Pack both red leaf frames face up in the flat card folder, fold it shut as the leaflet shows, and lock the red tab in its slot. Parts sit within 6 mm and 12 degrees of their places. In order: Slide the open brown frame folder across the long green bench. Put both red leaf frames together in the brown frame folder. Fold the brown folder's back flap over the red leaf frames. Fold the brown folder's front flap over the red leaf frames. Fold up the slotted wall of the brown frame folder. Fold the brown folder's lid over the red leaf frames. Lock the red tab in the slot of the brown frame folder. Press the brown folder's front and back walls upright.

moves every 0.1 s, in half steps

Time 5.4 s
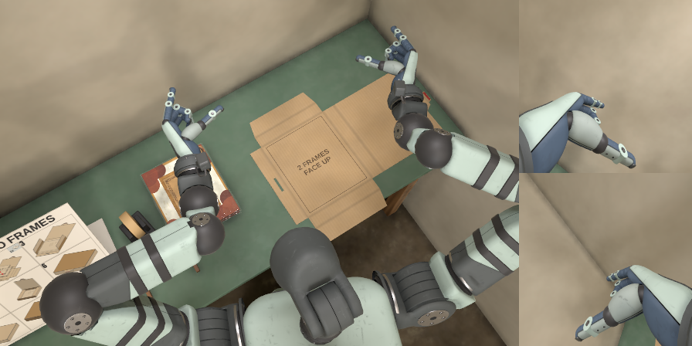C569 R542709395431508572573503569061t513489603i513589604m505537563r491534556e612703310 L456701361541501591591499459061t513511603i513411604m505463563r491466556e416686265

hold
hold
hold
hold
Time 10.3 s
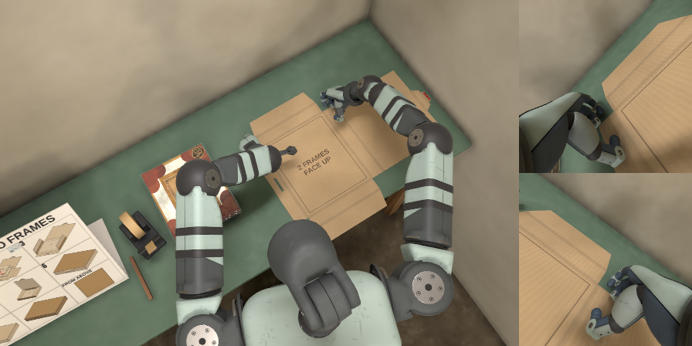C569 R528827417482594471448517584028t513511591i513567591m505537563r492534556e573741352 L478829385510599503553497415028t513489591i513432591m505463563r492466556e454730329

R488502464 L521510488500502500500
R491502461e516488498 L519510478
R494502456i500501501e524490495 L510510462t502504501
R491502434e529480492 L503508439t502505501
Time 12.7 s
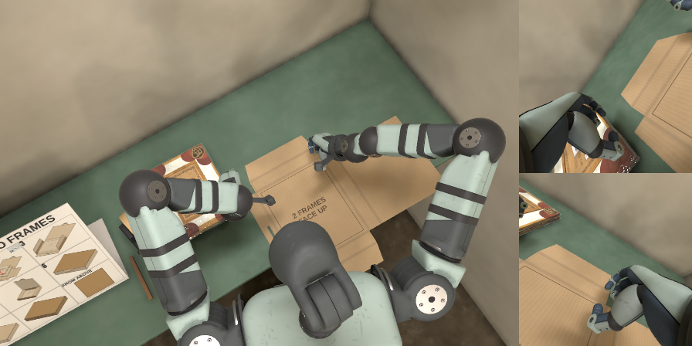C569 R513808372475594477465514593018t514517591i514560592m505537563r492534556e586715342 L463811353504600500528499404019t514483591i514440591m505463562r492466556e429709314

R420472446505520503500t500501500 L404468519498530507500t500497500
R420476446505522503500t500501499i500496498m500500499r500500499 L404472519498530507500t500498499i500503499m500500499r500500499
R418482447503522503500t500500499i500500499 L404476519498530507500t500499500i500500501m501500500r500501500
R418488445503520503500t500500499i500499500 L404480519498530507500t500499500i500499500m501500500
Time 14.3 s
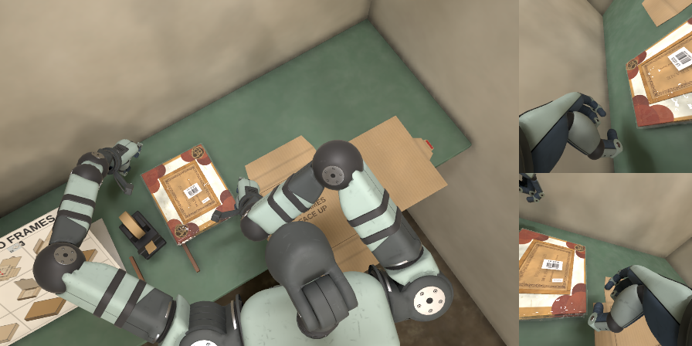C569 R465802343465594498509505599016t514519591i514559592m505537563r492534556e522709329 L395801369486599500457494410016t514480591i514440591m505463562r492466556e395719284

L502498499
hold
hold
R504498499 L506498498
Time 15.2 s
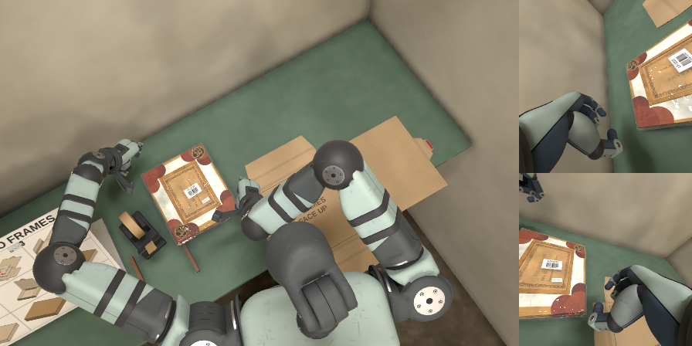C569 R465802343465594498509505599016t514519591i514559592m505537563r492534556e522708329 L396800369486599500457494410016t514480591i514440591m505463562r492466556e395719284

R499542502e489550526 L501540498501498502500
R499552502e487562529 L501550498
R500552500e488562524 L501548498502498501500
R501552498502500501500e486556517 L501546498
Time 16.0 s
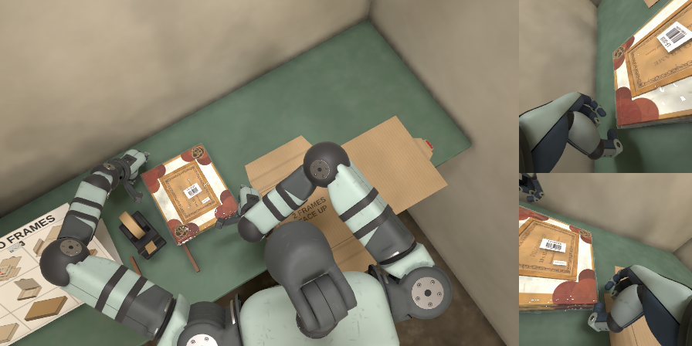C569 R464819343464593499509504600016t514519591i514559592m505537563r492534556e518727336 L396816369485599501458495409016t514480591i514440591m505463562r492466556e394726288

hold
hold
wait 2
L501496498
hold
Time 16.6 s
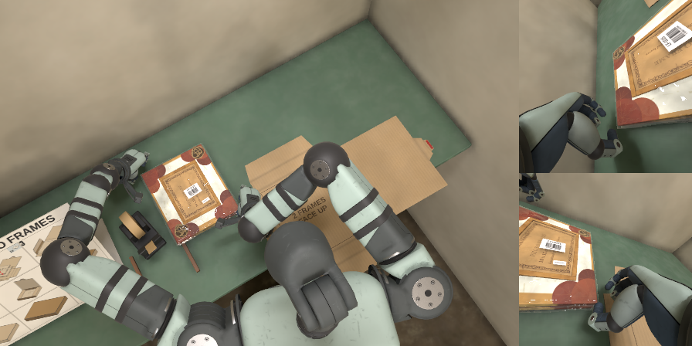C569 R464819343465593499509504600016t514519591i514559592m505537563r492534556e518727336 L395817369485599501458495409016t514480591i514440591m505463562r492466556e394726288

L501498498
hold
hold
R501524496e498528507 L501520498
R498548494501498502500e495556512 L501542496
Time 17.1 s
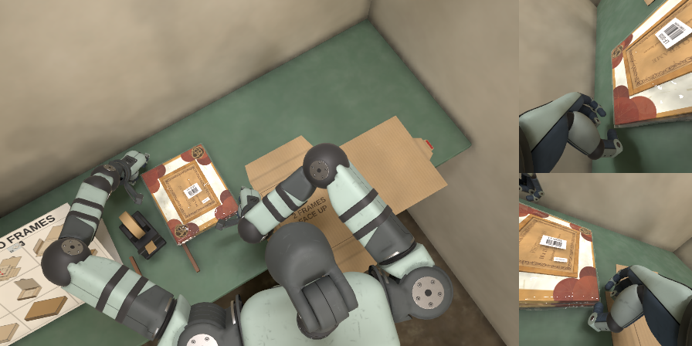C569 R464823343464593499508504600016t514519591i514559592m505537563r492534556e518729336 L395820369485599501458495409016t514480591i514440591m505463562r492466556e394727289

R499548496e497554511 L499544496
R501534498e500540508 L499532498501498502500
R501518498e499526504 L503516497
Re501510502 L503502497500500500500
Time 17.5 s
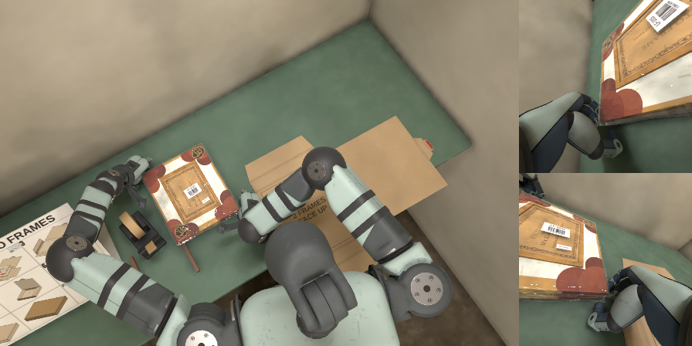C569 R464829343464593499508504600016t514519590i514559591m505537563r492534556e518738338 L395826369485599501459495409016t514480591i514440591m505463562r492466556e394732291

hold
hold
R501500498t500502500i499499501 L504500499t501498500i500501500
R501496498t500505500i500496501 L506498498t501495500i501505500
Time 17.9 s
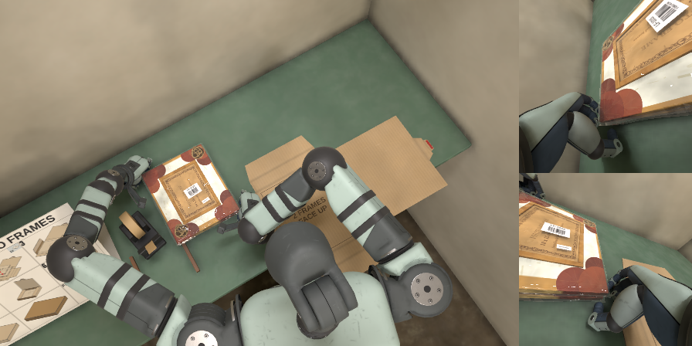C569 R464828343464593499508504600016t514520591i514559591m505537563r492534556e518738338 L395826369485599501459494409016t514480591i514440591m505463562r492466556e394732291

R499496498t501509500i501492501 Lt501492500i501508500
R499496498 L506496498t500492500i501508500
R498496499t500502498i500497498m500500499r500500499 L507498496t500499499i500502499r500500499
R494496500t501504497i501496497m500500497r500500497 L509498495t500505500i500501500r500501500
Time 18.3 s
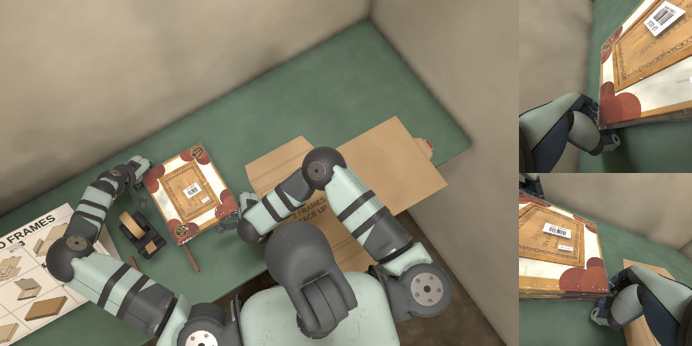C569 R463828343464593499508504600006t514526590i515552591m505537562r492534555e518737338 L396826368485599501459494409006t514473590i515447591m505463562r492466555e394731291

R490498501t501507495i501494495 L513498496t500504499i500502499
R488498501i501494497m500500497 L517498495t501497498i501507498m500500498r500500498
R490496501t502510496i501491496m500500497r500500498 Lt502490496i502511495m500500497
R490494501r500500498 L515498496t502488495i502512494
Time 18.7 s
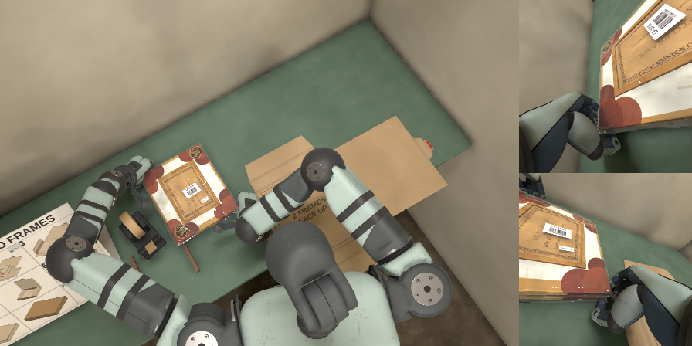C569 R462828343465593499508504600006t513526589i515551590m505537558r492534552e517738338 L396825368485599501460495409010t513477591i514446592m505463560r492466554e394731291

R490482501501500498500m500500497r500500498 L515492496503502495500t503489495m500500497r500500498
R492466500505500494500t503511496r500500498 L517482495504502493500r500500498
R490448501507500496500 L517464493504504493500m500500497r500500498
R494434502505500496500t503511495i502492496m500500498r500500498 L520446496504504493500r500500498
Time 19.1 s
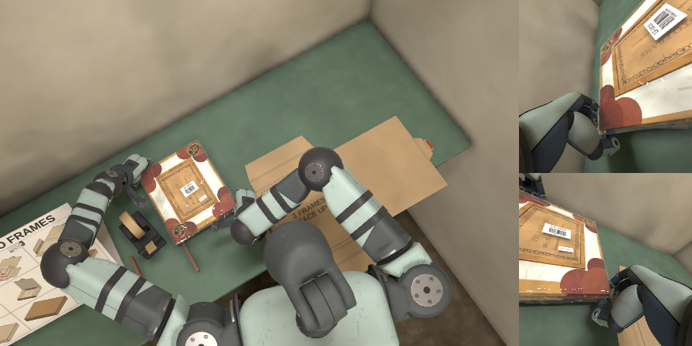C569 R462821343469595501508501600005t513526590i515551591m505537556r492534550e516733336 L396820368488599504460499408009t512477591i514447592m505463557r492466551e393730288

R512432513504502499500 L539440512503506495500
R531438529502504501500e536442508 L561442530t503490495m501500498r500500498e516476518
R547452541501504502500m500501498r500501498e548448515 L578454546499508498500e526482538
R556466544501504502500e554452516 L586468552498510499500m500500498r500499498e534486553
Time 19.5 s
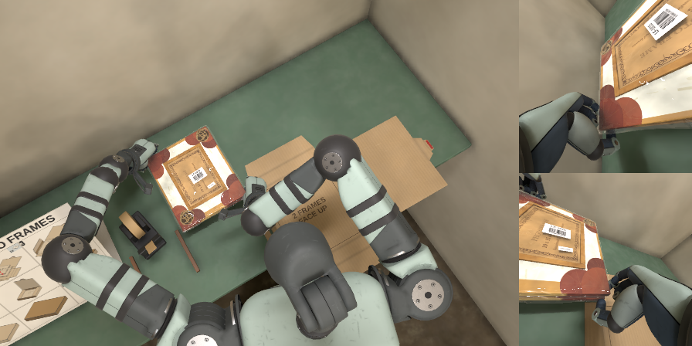C569 R471810349470595503511500599006t513526590i515551591m505537554r492535548e523722338 L406810376490599505457500410009t512477591i514447592m506463555r492466549e395725290

R559476547501506502500e554456514 L588478554
R559480547501506502500e559468518 L588482554500508500500m500499498r500499498
R561482547501504502500r500501499 L590484553500508500500
R561486547501504502500 L591486555499508498500
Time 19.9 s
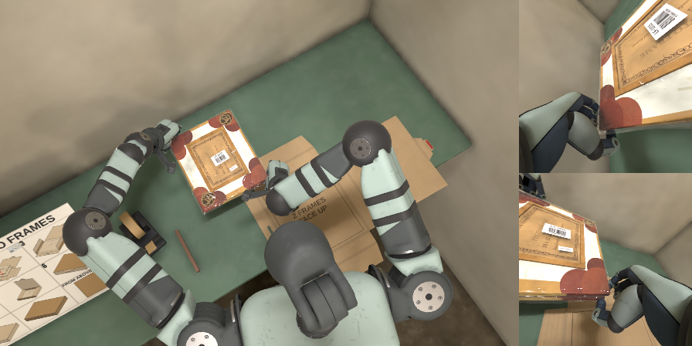C569 R486807359470595504515500599006t513526590i515551591m505538553r492535547e537715341 L422807388490599505454500411010t512477591i514447592m506462553r492465547e404723302

R562486549501504502500 L591488555499508498500
R562488549501504502500 L591490555500508500500
R562490549501506502500 L588492554502508499500
R561492545 L588492552501508498500
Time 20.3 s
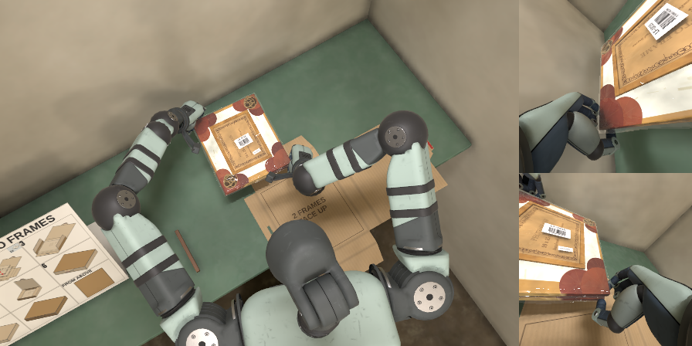C569 R501806369470595505519501598006t513526590i516551591m505538553r492536546e553713345 L438806401490599505451500413009t512477591i515447592m506462553r492465547e416724314

R551492539502504501500 L577494544499508498500
R538494531502504501500 L564494536500508500500
R517494516 L542496517
L523496502
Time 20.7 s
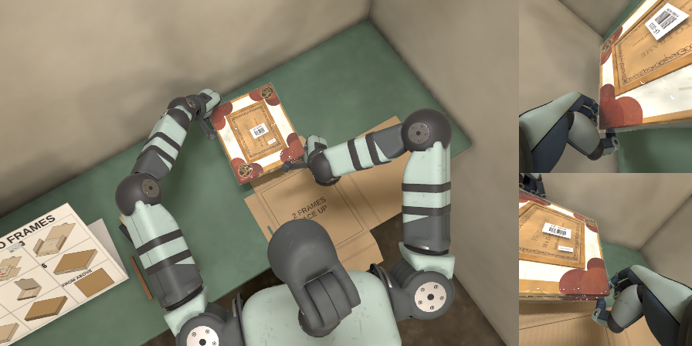C569 R509806375470595506521500598006t513526590i516550590m505538553r492536546e564713345 L447806408490599505448500415008t513476591i515448592m506462553r492465547e425727320

hold
L513498494
hold
B495497502
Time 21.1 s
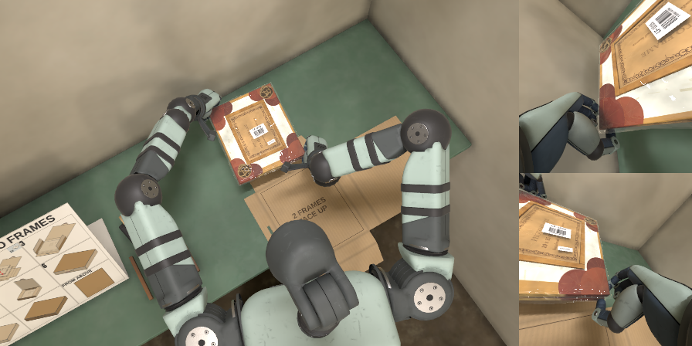C569 R509806374470595506521500598006t513526590i516550590m505538553r492536546e564713345 L447806408490599506448500414008t512476591i515448592m506462553r492465547e425727320

B485490504
B474483507
B465477509
B457473511
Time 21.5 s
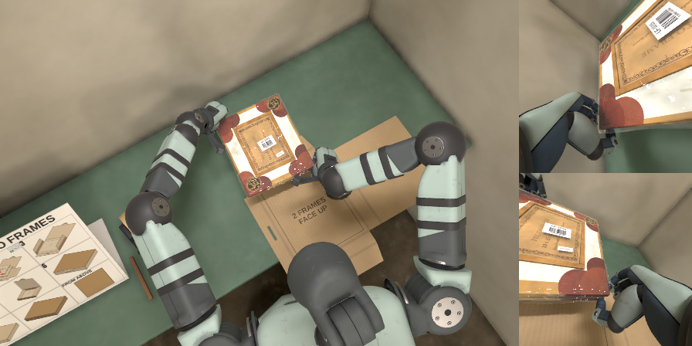C569 R516806364470595505518500598006t513526590i516550590m505538553r492536546e570713338 L454806396490599506450500413008t512476591i515448592m506462553r492465547e432727310

B451469513
R492496502 B448466515
B447465515
B447466514
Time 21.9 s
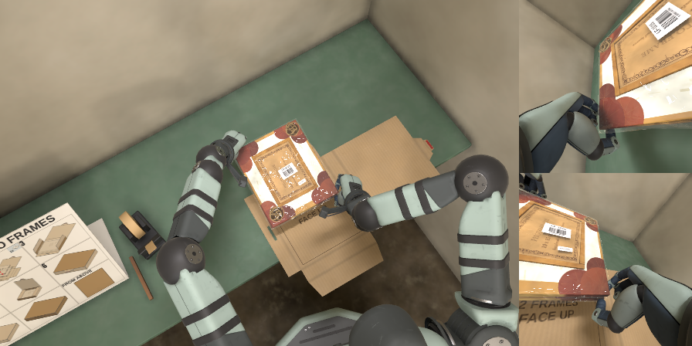C569 R531806345470595504514500599006t513526590i516550590m505538553r492536546e585713322 L467806374490599505454500411008t512476591i515448592m506462553r492465547e449727288

B450468513
B456471512
B463476510
B472482508
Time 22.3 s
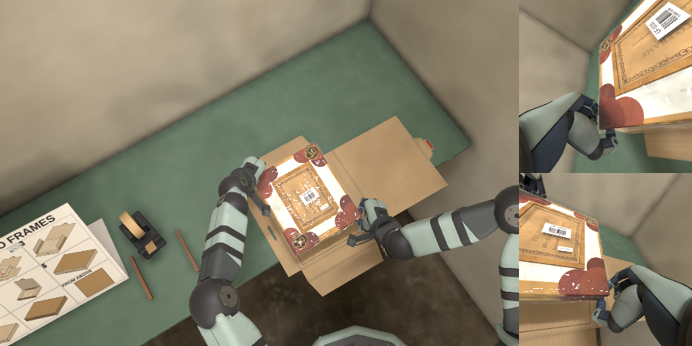C569 R543806330469595503511500599006t513526590i516550590m505538553r492536546e599713308 L479805357490599505457500410008t512476591i515448592m506462553r492465547e464727270

B482488505
B492495503
hold
hold
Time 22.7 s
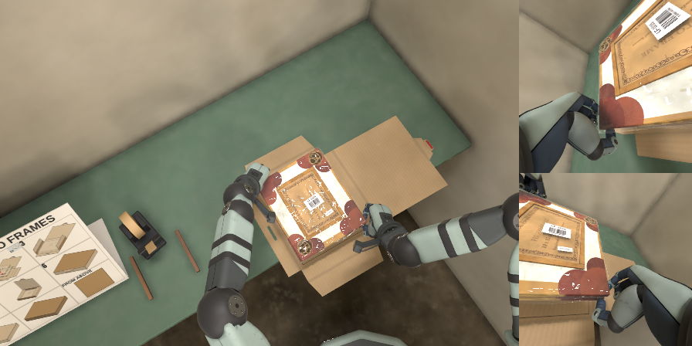C569 R545806328470595503510500600006t513526590i516550590m505538553r492536546e603713305 L480806354490599504458500409008t512476591i515448592m506462553r492465547e468728265

hold
hold
hold
hold
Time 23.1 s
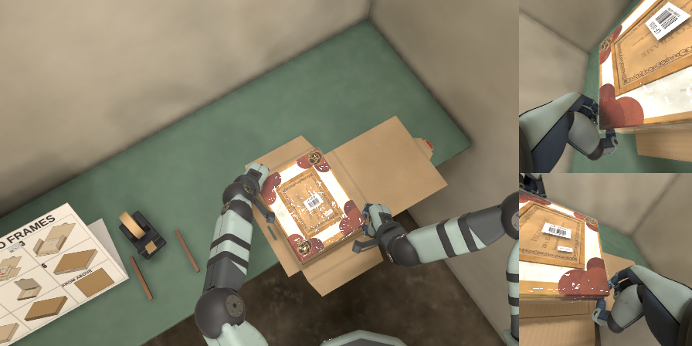C569 R545806328470595503510500600006t513526590i516550590m505538553r492536546e603713305 L480806354490599505458500409008t512476591i515448592m506462553r492465547e468727265

hold
hold
R494518502 L518522499
R499540504 L521544500
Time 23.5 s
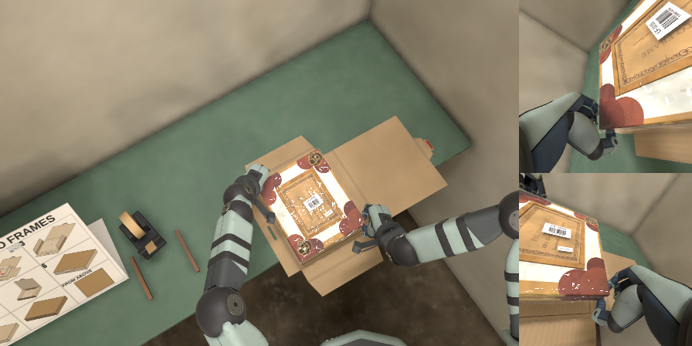C569 R545809328470595503510500600006t513526590i516550590m505538553r492536546e602714305 L480809354490599505458500409008t512476591i515448592m506462553r492465547e468728266

R500552506 L521554502
R497552505501500502500 L519554501
R494552502 L516554498
R494548500 L515550496
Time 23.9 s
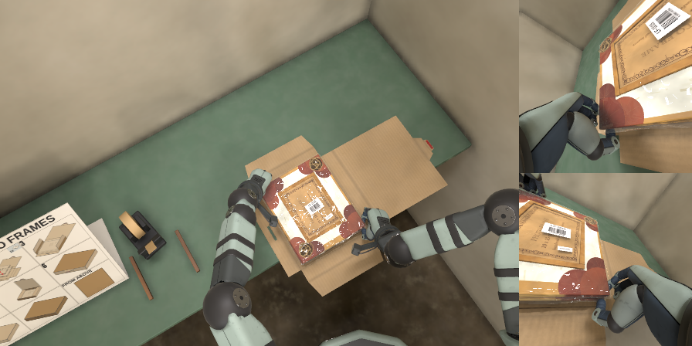C569 R546821329470595503510500600006t513526590i516550590m505538553r492536546e600723309 L481821355490599504458500409008t513476591i515448592m506462553r492465547e470736269

R493528498 L515532496
hold
Rt504512494i501493497
hold
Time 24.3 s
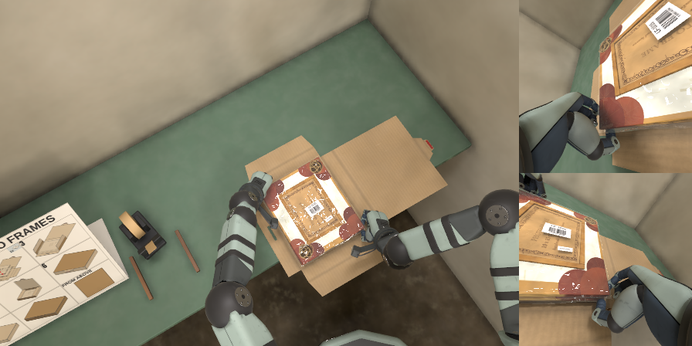C569 R546824329470595503510500600006t513526590i516550590m505538553r492536546e599726310 L481824355490599505458500409008t513476591i515448592m506462553r492465547e470739269

R492496500 L513498496
R494504502501502502500 L515508500
R497514503 L517516501
R495514504 L516516499500504500500
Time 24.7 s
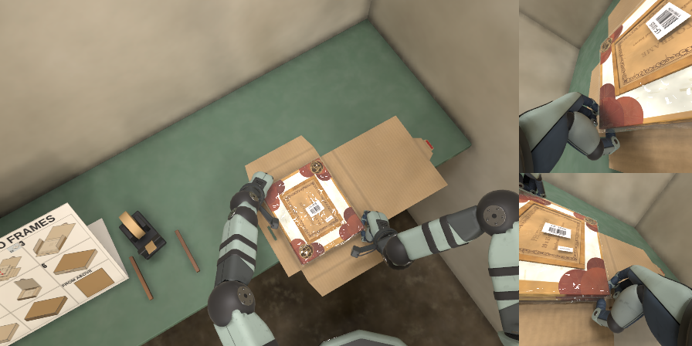C569 R547827329469595503511500599005t513526590i515550591m505538553r492536546e599728310 L482827356490599504457500410008t513476591i515448592m506462553r492465547e471741270

R494508502 L514512498
R494502500 L514506498
hold
hold
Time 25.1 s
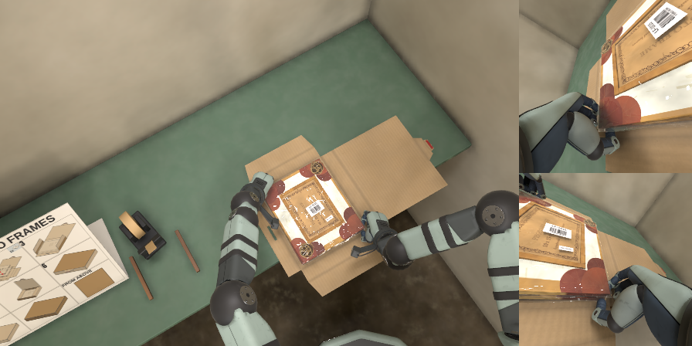C569 R547828329469595503511500599005t513526590i515551591m505538553r492536546e599729310 L482828356490599505457500410008t513475590i515448592m506462553r492465547e472743270

R496500501t502506497i501496498 L510500497t501495498i501506497r500499500
R502498499t499500500i500499500 L504498499t500500501i500501500r500499500
R508494498t500499500i500501500 L498494501t500501500i500499500r500501500
R513488496 L490486501r500501500
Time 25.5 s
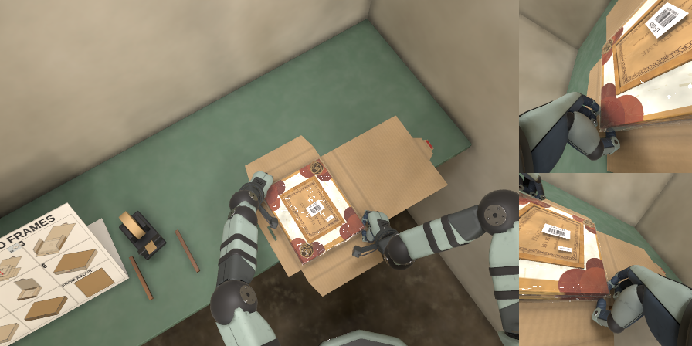C569 R548827329469595503511500599006t513526590i515550591m505538553r492536546e600729310 L481827356490599504456500410009t512476591i515448592m506462553r492465547e472743271

R515462496t500497500i499504500m500499502r500499502 L487460499t500501500i500498500
R512436499t501494501i499507500m500499505r500499504e533458491 L493436498t500502500i500497500m500500501r500500501
R516426520498496494500t500491502i498510501r500498505 L519428488500492494500t500506500i499493500m500501505r500501504
R523430550495492489500t500490501i498511500m500500505r500498505 L550436477499486490500t501508500i499491499m500500505r500501505
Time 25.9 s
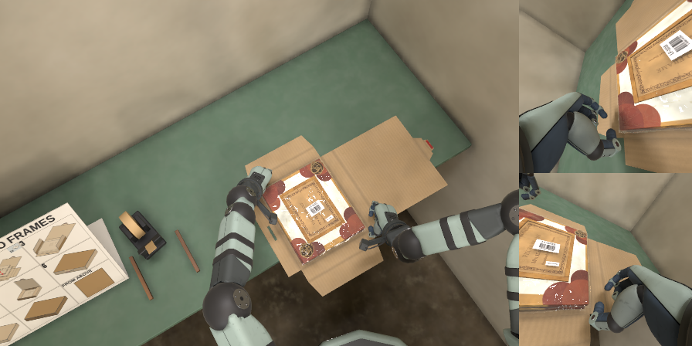C569 R550816331470595503510500600014t513521591i514557591m505537557r492535550e606720308 L482817356492600505458501409013t512479591i515444592m506463554r492465548e470735268

R528446575492490488500t498489501i498512500m500500505r500499505 L570452469499482488500t499509501i498489499m500500505r500501505
R534466588492488488500t500489503i499512503 L582470466499482488500t499508500i499491499m500500505r500500504e495470489
R536480596495488489500t500491504i499510505 L588484464499484488500t499505500r500500503
R536488596495490489500i500506505 L587488463498484486500m500501503r500500502
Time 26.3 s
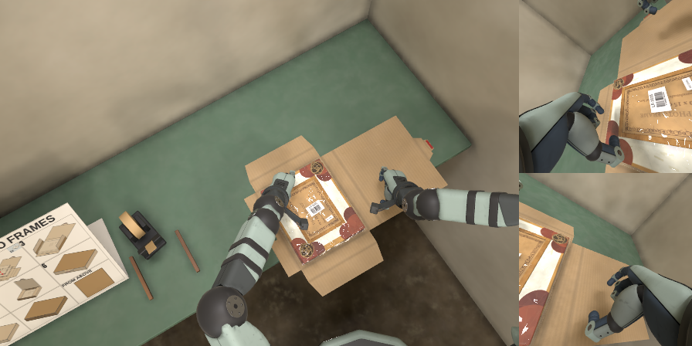C569 R559807352480598495501506600035t513507594i512573595m505537562r492534555e617716306 L501809348501600503472503404029t512489591i513433591m506463561r492466554e468726265

R536496596494490487500t500497502r500500501 L586494461498482486500t501500499
R538500595494490487500 L586496461499482488500
R536502596495488489500 L589498462499484488500t501500500
R536506596495488489500 L589502462499484488500
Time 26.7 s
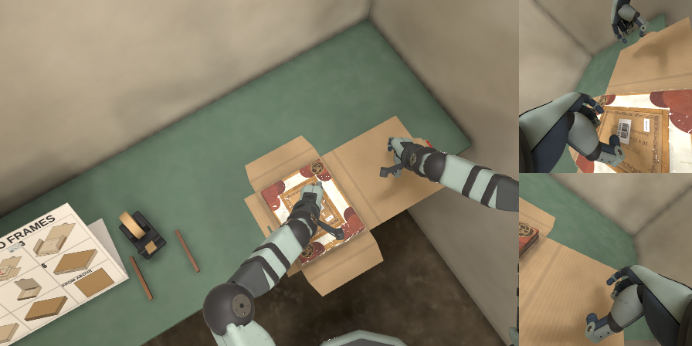C569 R567808373489599488493511599038t513505596i513574597m505537562r492534556e615720308 L520809339511599502485504401028t513489590i513432591m506464562r492466555e472724266

R538512595494490487500 L586506461497482488500
R537518591494492487500 L586508461497482488500e535512521
R530522575495492489500 L587508463499482488500
R519522553497490488500 L587510463499484488500
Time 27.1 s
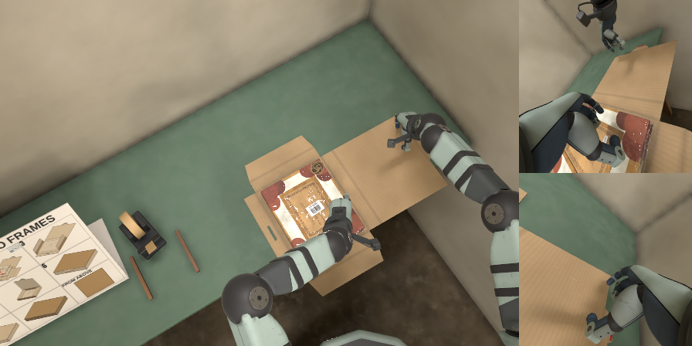C569 R574812391500598482487517598038t513505596i513574597m505537562r492534556e603734312 L539810331519598502499502400029t513489591i513432591m506464562r492466555e480725271

R509510524 L586514461499484488500
R501500504501498498500 L583518462498482486500
L570520467500482485500
L551522475499484488500
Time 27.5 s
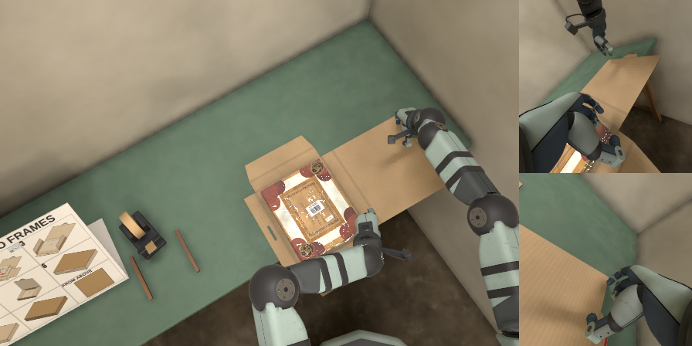C569 R575813393502598482485518597038t513505596i513574597m505537562r492534556e598740312 L556815323529596504512500401029t513489591i513432591m506464562r492466555e491728275

L525514487500490494500
hold
L498500499
hold
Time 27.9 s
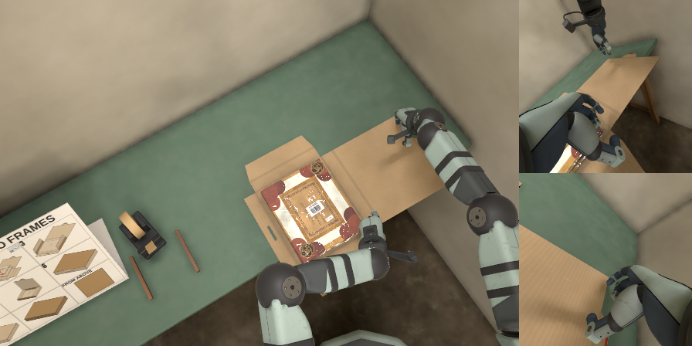C569 R575813393502598482485518597038t513505596i513574597m505537562r492534556e598740312 L558816323530595505515500401029t513489591i513432591m506464562r492466555e494730277

hold
hold
R500496494 L499498496
R500496492
L497498497
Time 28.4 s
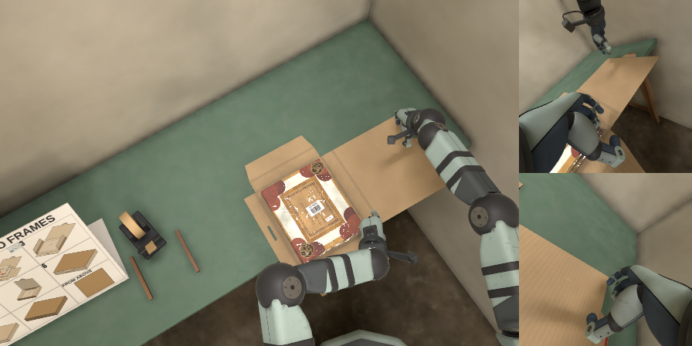C569 R575813393502598483485518597038t513505596i513574597m505537562r492534556e599739312 L558816323530595505515500401029t513489591i513432591m506464562r492466555e494730277

hold
R498498494
hold
B500500503
B502500513
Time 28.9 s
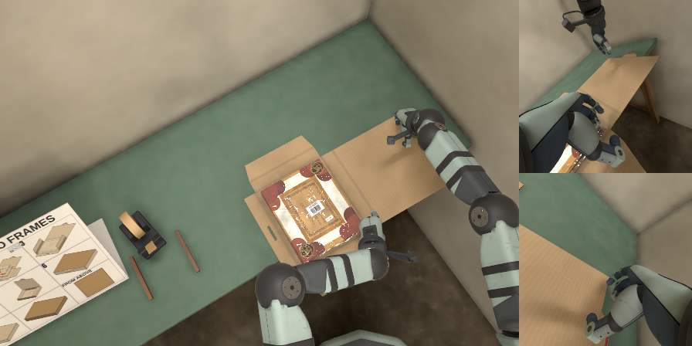C569 R574813393502598483485518597038t513505596i513574597m505537562r492534556e598739312 L557816323530595505515500401029t513489591i513432591m506464562r492466555e494730276

B504501529
B506501545
L495500497499500498500 B507502557
B508502564
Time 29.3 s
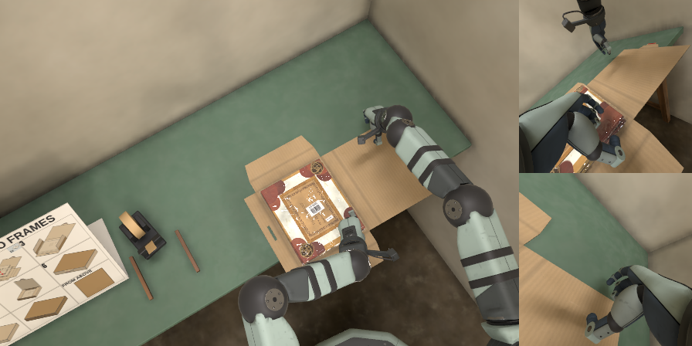C569 R550813395504598483473518595038t513505596i513574597m505537562r492534556e584739318 L542816323529595508527500404029t513489591i513432591m506464562r492466555e484730269

B508502566
B508502564
B507502556
B505501543
